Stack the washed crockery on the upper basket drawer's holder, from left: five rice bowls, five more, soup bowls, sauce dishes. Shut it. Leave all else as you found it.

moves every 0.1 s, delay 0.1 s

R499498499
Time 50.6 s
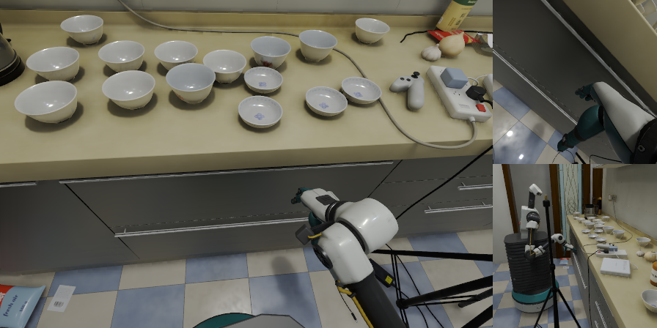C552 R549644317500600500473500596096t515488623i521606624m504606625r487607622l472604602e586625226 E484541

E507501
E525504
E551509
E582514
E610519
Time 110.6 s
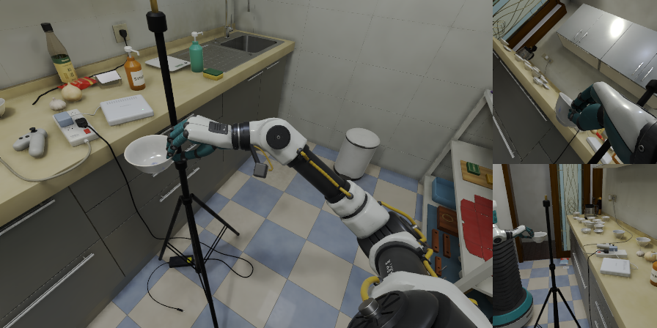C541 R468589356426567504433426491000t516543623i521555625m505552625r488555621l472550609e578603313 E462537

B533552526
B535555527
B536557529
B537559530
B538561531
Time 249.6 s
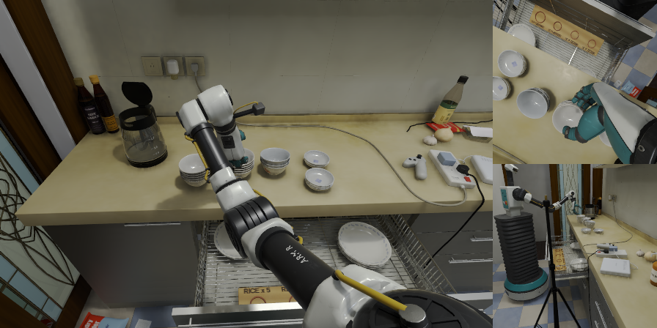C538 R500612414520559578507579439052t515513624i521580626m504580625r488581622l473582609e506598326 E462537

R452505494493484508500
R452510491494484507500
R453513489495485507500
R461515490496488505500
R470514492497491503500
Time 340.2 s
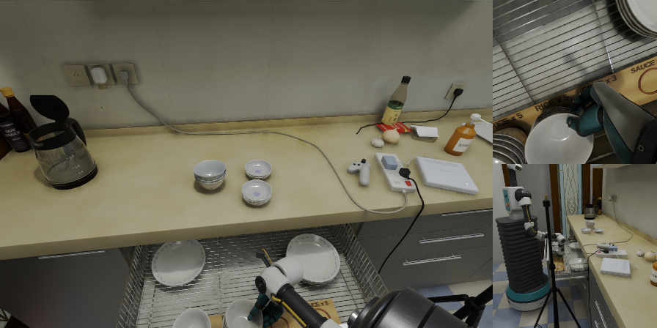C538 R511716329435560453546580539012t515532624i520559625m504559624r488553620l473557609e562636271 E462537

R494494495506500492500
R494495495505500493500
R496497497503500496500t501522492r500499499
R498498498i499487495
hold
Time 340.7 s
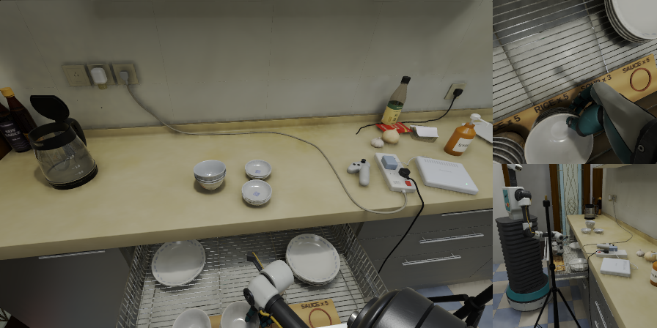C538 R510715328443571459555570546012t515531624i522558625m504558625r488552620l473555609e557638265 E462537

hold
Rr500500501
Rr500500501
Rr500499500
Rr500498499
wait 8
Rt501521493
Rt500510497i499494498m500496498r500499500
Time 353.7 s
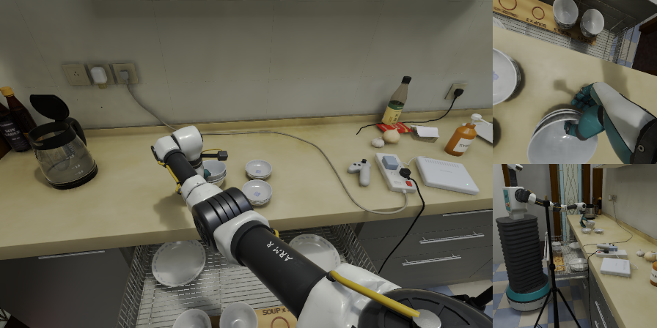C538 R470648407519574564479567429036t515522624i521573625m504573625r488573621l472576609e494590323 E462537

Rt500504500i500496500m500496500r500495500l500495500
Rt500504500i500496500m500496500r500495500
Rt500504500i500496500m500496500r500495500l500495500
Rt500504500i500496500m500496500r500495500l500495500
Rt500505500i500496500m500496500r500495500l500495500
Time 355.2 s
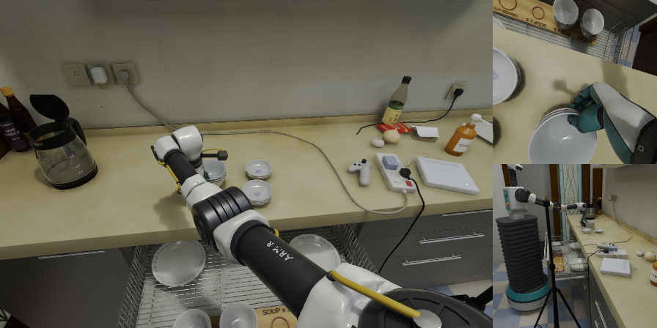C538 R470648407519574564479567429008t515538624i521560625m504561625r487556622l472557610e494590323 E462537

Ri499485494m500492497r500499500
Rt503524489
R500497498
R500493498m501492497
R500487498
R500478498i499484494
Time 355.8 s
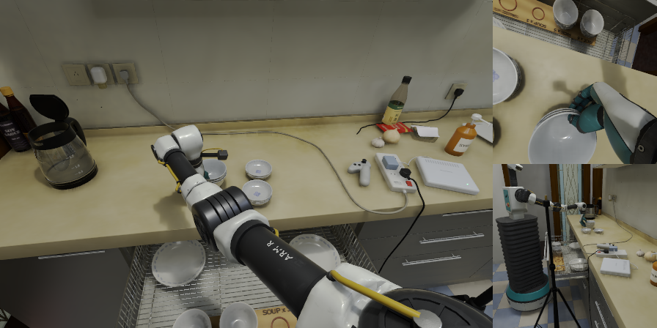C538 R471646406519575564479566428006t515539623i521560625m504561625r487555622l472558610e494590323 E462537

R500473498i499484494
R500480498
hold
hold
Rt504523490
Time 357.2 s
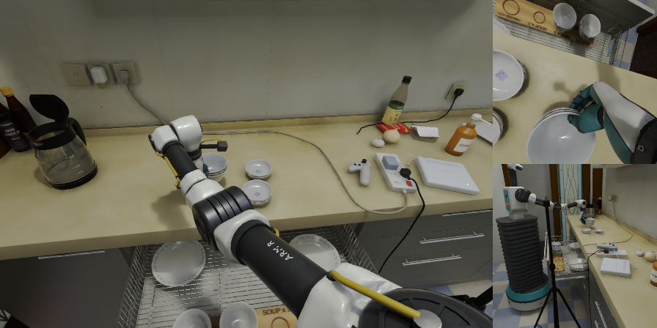C538 R471640407519575564479566428006t516539624i521560625m504561625r487555622l472558610e494590323 E462537

hold
Rm500491496
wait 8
Ri499483494
hold
hold
hold
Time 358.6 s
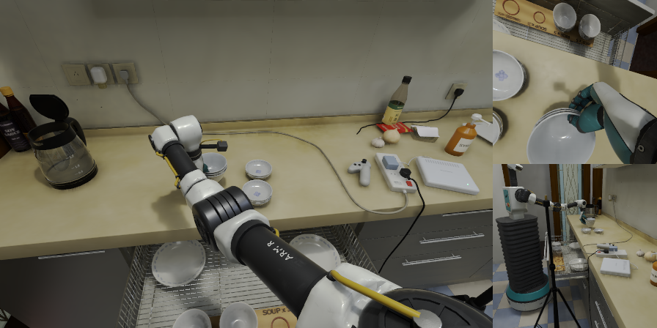C538 R471640407519575564479566428006t516539624i522560625m504560625r487555622l472558610e494590323 E462537

R509481499501503500500
R519467501501507502500
R532465502502512503500i498483493
R539474501502516504500
R543483501502519504500t503523490
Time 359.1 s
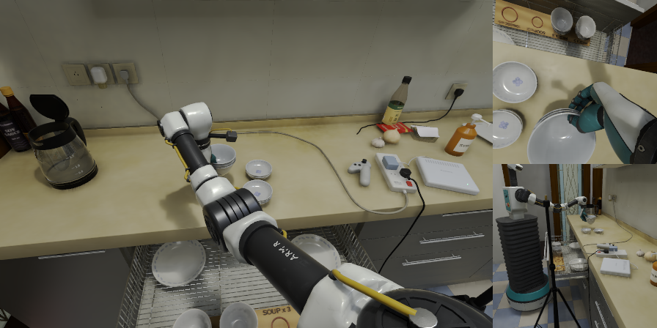C538 R480630408524575562468566432006t516539624i522560625m504560625r487555622l472558610e499593325 E462537

R541488500502519504500
R539493498502519504500
R537494497503519504500
R536496495503519503500
R536496494503519503500
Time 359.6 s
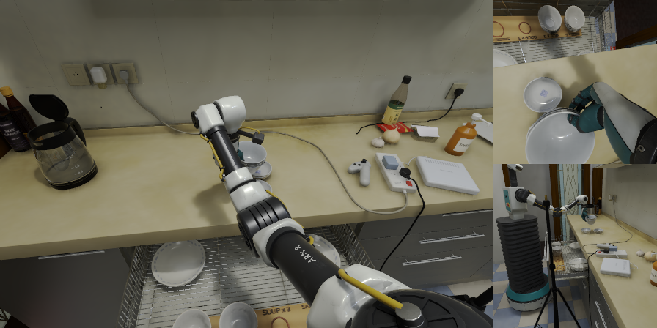C538 R501627407537576554442564450006t516538624i522560625m504560625r487555622l472558610e514601327 E462537

R534498492503519503500
R532498491503519503500t502523490
R530499490503520503500
R528499490503519503500
R527500489503519503500
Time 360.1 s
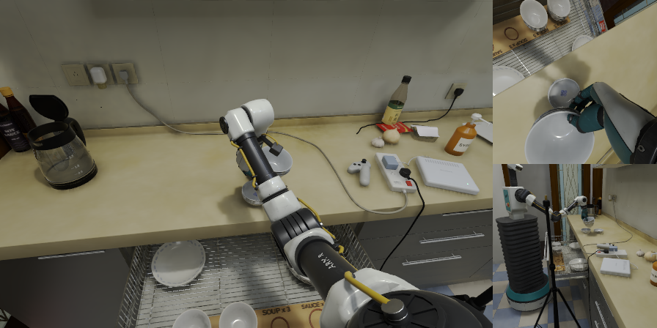C538 R518627404549577542425561476006t516538624i522560625m504559624r487555622l472558610e531608326 E462537

R526500488503519503500
R523500486502519503500
R520501484501519503500m501493497
R517501483501519503500t501523490
R516502482501519503500
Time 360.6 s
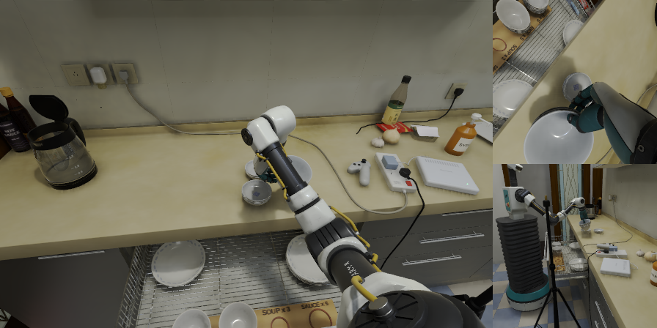C538 R531629396556579524417556509006t517538624i522560625m505559624r487555622l472558610e553611321 E462537

R514503482501520503500
R511504481500519503500
R508505480499519504500
R505506479499519504500
R504508478498519504500
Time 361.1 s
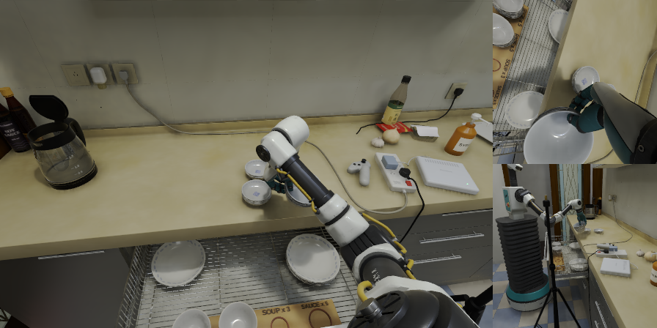C538 R537633387555583506421550534006t517538624i522560625m505559624r487555622l472558610e566610317 E462537

R502508477498519504500
R501509477497519504500
R500510477496519504500
R499511478496519504500i498482493
R498511478495519504500
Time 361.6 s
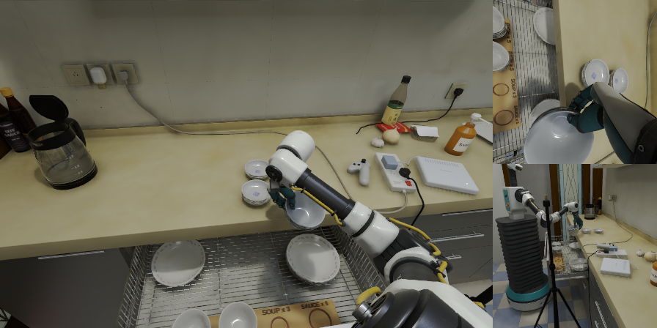C538 R537640374546587482434546559006t517538624i521560625m505559624r487555622l472558610e582605310 E462537

R497511478495519504500
R497511478495518503500i499483493
R497512479495518503500t500523490
R497513480494519503500
R497513480494519503500
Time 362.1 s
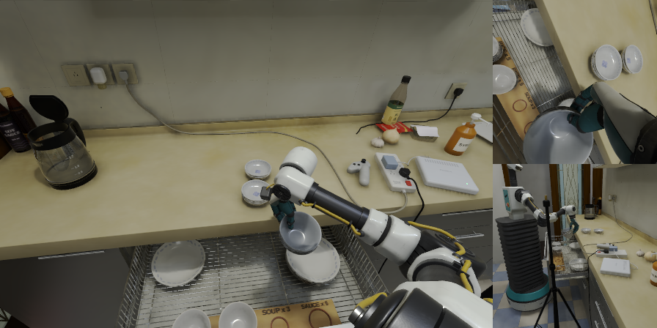C538 R535647363532588464451548573006t516538624i519560625m505559624r487555622l472558610e588601307 E462537

R497513481494519503500
R498513482494519502500
R499514483494519502500
R499514484495518502500
R499514485495518502500t501522490
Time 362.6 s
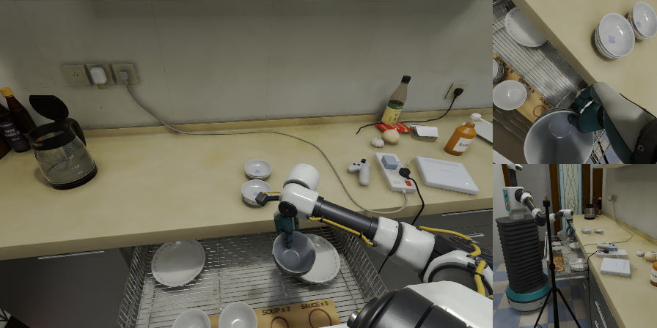C538 R534657353510584447478554581006t515538624i519560625m505559624r487555622l472558610e594598303 E462537

R499514487495519502500
R500514488495519502500
R501515488495519501500
R502516489495519501500
R503517490496519501500
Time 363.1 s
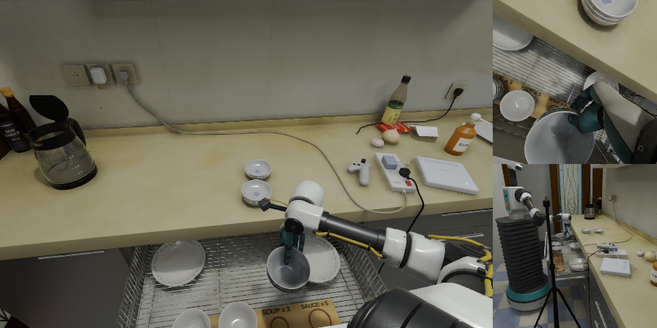C538 R533665347490580441502560580006t515538624i519560625m505559624r487555622l472558610e597598300 E462537

R504518491496519501500
R505519492496519501500
R506520493496519500500
R508522494497519500500
R509524494498519500500i501483493
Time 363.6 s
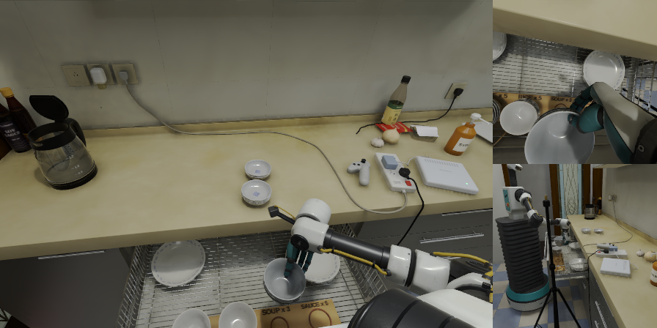C538 R536677343466576444530565570006t515538624i519560625m505559624r487555622l472558610e598602292 E462537

R511526494498519500500
R512529493498519499500i500483493m500493497
R514534491498519499500
R513537490499518498500
R510536491499515498500t502522491
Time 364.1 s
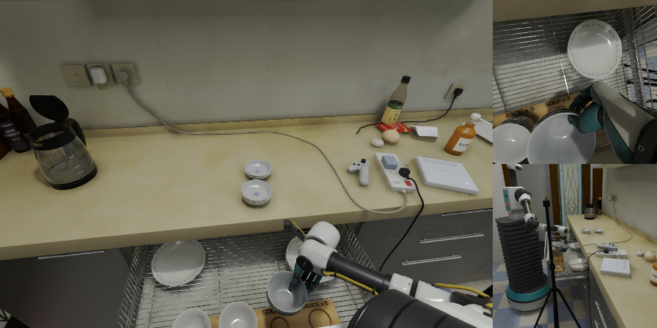C538 R542695339450575457552566554006t515538624i521560625m504560624r487555622l472558610e594612281 E462537

R505530493499510498500
R502518496500505499500
R500507498500502499500
R500500500
hold
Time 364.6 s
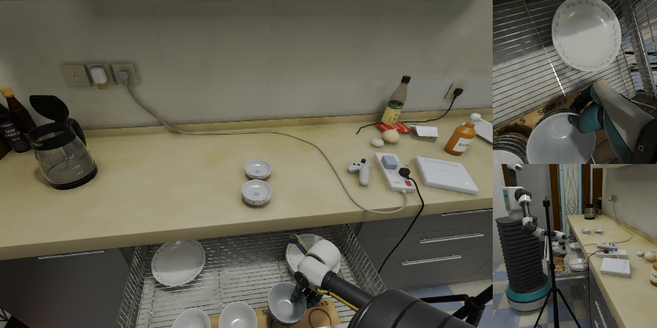C538 R544704338448576461559565548006t514538624i520560625m504560624r487555622l472558610e589619276 E462537

hold
hold
hold
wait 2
Rt503522491
hold
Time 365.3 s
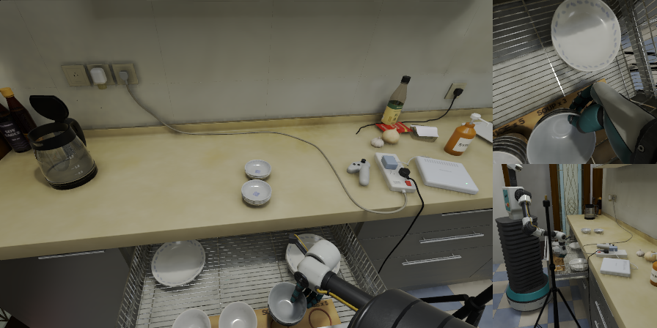C538 R544704338448576461559565548006t514538624i520560625m504560624r487555622l472558610e589619276 E462537

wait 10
R499498499
hold
hold
hold
hold
Rt503522491
hold
hold
hold
hold
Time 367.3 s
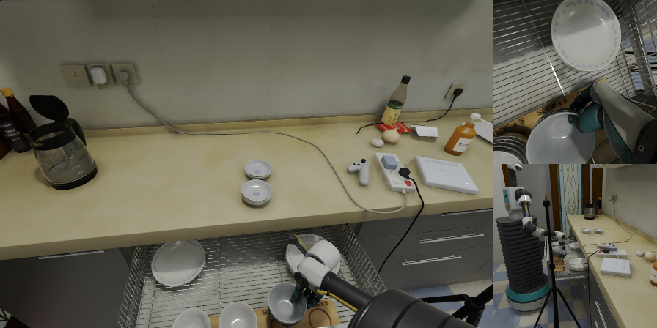C538 R544704337448576461559565548006t515538624i520560625m504560624r487555622l472558610e589619276 E462537

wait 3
Rt504522491
hold
R498505497498501503500
R496517493495501507500
R495523490493500509500i499483493
R495522490493500509500t503522491
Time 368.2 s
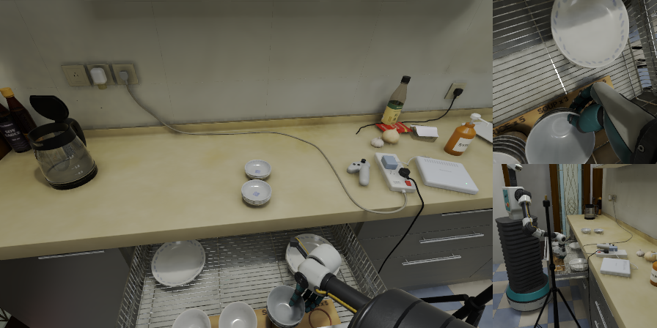C538 R543711335442570458554572544006t515538624i520560625m504559624r487555622l472558610e585622276 E462537

R496518492494500507500
R497513494496500505500
R498508496498500503500i501482493
R499505498t502522491
R501502500
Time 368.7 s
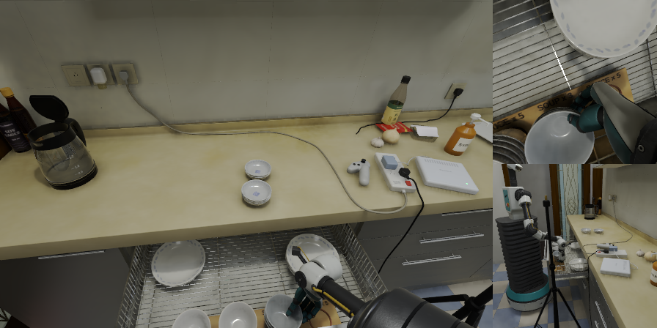C538 R541718332437562454548578539006t516538624i521560625m504560624r487555622l472558610e581626276 E462537

R503500503
R504498504
R504497504500500499500
R502497502502500496500
R499495499505500493500t503522490
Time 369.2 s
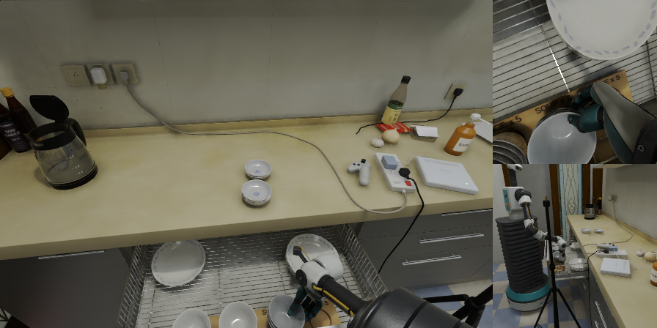C538 R543719333438564454550577540006t515538624i522559625m505559624r487555622l472558610e580626277 E462537

R496494497507500492500
R495494496507500492500t504523490
R497495497504500494500
R498497499502500497500
hold
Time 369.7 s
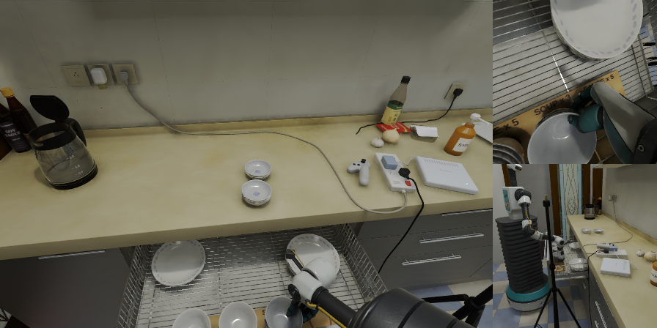C538 R542718332447575461558566547006t515538624i522559625m505559624r487555622l472558610e579628271 E462537

hold
hold
Rt504523490
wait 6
Rt504523490
Rt504521492i498485494m500494498
Rt502510497i499493498m500497499
Rt500499500i501500500m500501500
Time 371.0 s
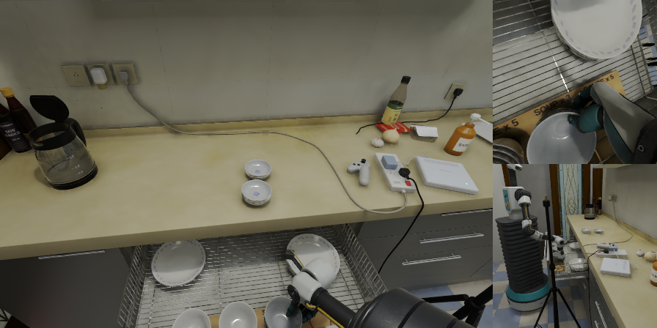C538 R542718332447575461558566547006t515538624i521559625m504559624r487555622l472558610e579628271 E462537

Rt500498500i501502500m500503500r500503500l500503500
Rt500496500i501504500m500505500r500505500l500505500
Rt500486499i500513499m500513500r500511500l500516500
Rt500485500i499513500m500510501l499513500
Rt500490500i499507500m500506500r500510500l501509500
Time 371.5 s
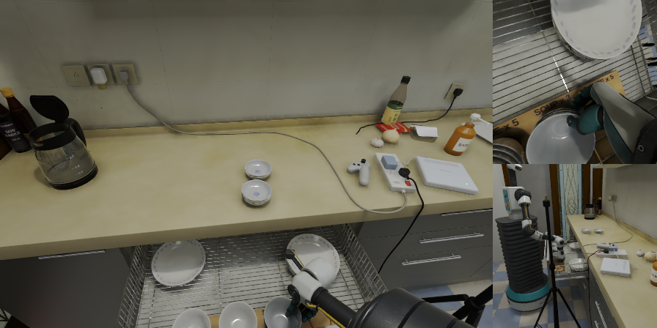C538 R542717332446575461558566547018t515531624i522565625m504566625r487561622l472564610e580627271 E462537

Rt500497500r500507500l500503499
Rr500505500
hold
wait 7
R499499501
R498499501
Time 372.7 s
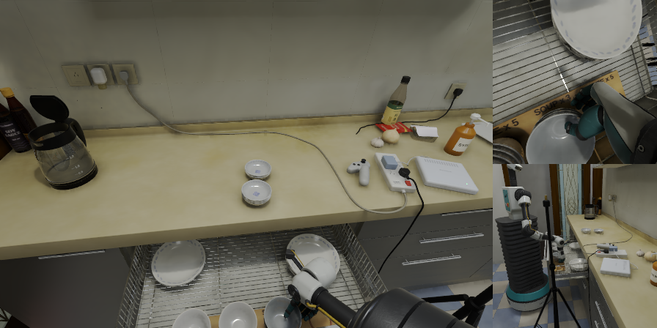C538 R542718332446575461558567547035t515522624i521572625m504572625r487572622l472574609e580627271 E462537

R498499501
hold
hold
hold
R501497501t500503500r500499500l500499500
R503496503t501510499i500496500m500498500
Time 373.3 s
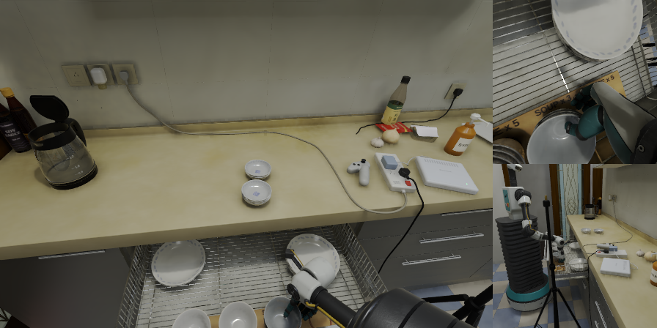C538 R542717333446575461558567547034t515522624i521572625m504572625r487572622l472574609e579627271 E462537

R504492503t500504499i500498500m499500500
R503487502t501510498i500494499m500497500
R501476501t499495501i500501501m500500501
R500466502i500502500
R500458501
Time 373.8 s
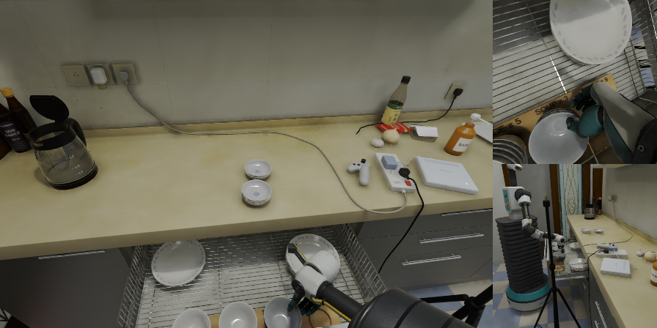C538 R543710334446575461558566547026t515528624i521568625m504570625r487571622l472573609e584624273 E462537

R499453501500501500500i500501500
R493454505500505500500
R485457511501510500500
R479459518501515500500
R475458522501518500500
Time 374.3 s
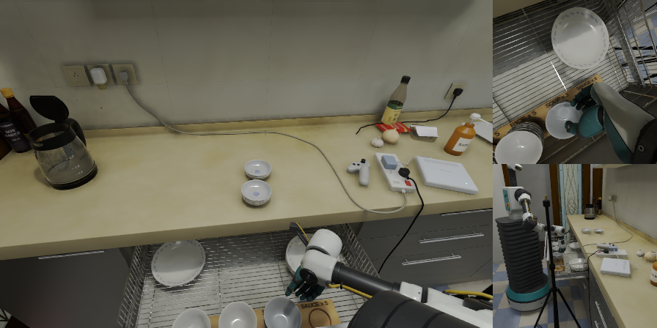C538 R538686339442576470565565540032t515524624i521570625m504570626r487571622l472573609e599605284 E462537

R474457526501519500500
R476457528501519501500
R480458530502518500500
R483459532502518500500
R486459535502518500500
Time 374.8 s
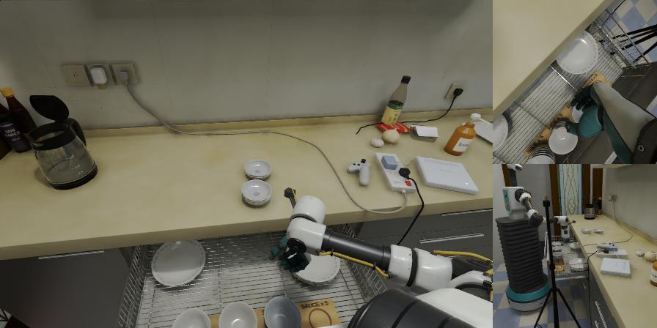C538 R528666353436576491574564520032t515524624i521570625m504570626r487571622l472573609e598600294 E462537

R490460537502517500500
R494460539501516501500
R497462540501516502500
R499463541500515503500
R501465542499515504500
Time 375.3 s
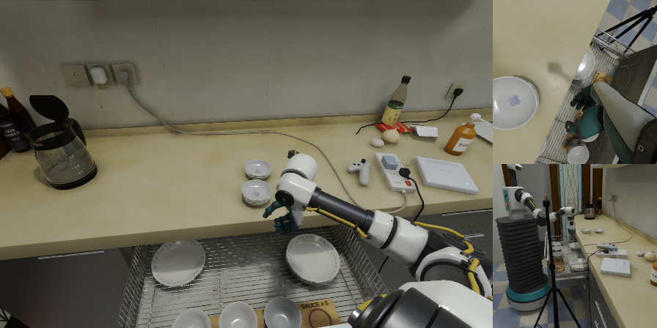C538 R525644376435575514575566496032t515524624i521570625m504570626r487571622l472573609e589600308 E462537

R504469543498515505500
R505476541497515507500
R504487535498513506500
R501499526498510505500
R499503515499506503500
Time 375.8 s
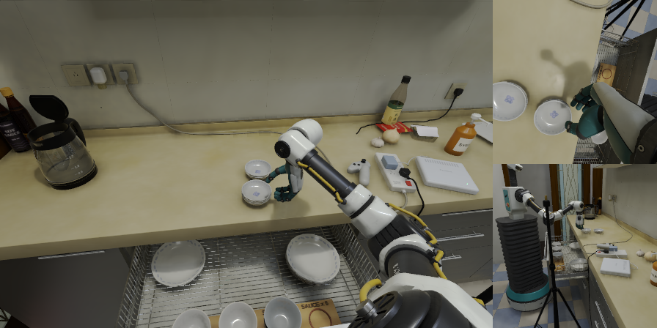C538 R527635395433569525566572477032t515524624i521570625m504570626r487571622l472573609e578602316 E462537

R498501506500503501500
R499499501
hold
hold
hold
hold
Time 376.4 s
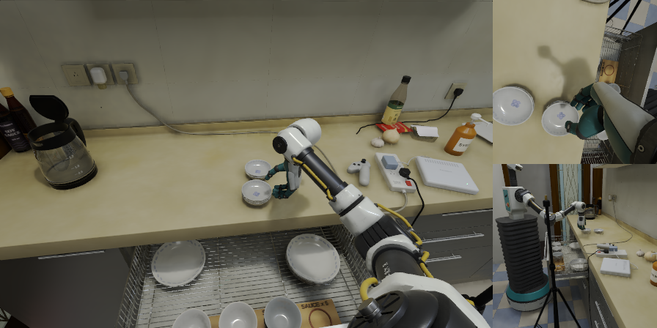C538 R526636398432568528563573474032t515524624i521570625m504570626r487571622l472573609e572604318 E462537

R501498498
hold
hold
hold
R499508498
R499518498
